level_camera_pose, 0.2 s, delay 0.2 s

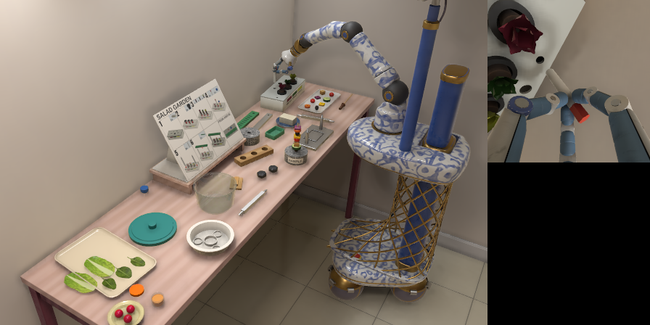R 178 1035 2499, -57 77 30, -69 -64 34, 9, tips 0 -10 144, 13 6 145, -13 5 145. Base. Camera 2074, 0 55 84, 100 0 0
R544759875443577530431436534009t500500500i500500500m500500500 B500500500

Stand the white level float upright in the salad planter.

R544763874444577531431436534000t500501499i489499495m511499495
